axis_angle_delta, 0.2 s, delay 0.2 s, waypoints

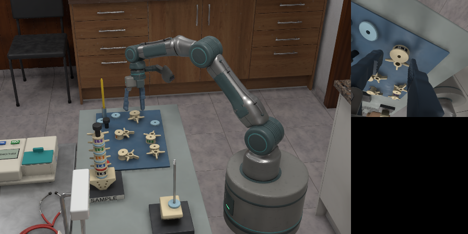R 497 -377 907, -3 30 -95, -99 -13 -1, 60. Base. Camera 614 1538 2044, -12 -84 -53, -99 14 0

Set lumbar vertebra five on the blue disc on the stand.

position: 0.3 -0.1 -2.4
base: 0.0 -0.1 0.0
